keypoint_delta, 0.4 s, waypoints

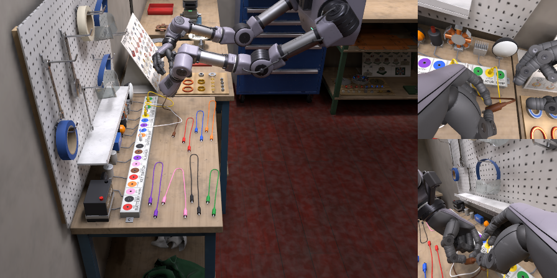R -183 823 1751, 27 71 -65, -80 -21 -56, 22, tips 15 28 125, 22 65 126, 5 66 125, -11 40 66, -27 38 59. L -160 883 1709, 19 63 75, 84 -50 21, 2, tips 15 -31 109, 21 -52 110, 5 -44 63, -12 -43 56, -28 -40 51. Base. Camera 1000, 0 56 83, 100 0 0

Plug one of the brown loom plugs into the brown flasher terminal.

R504518503499486485506487492t500501500i500500500m500500500r500500500l500500500 L500500500496502499504498501t501492497i499508494m500500500r500501500l500501500
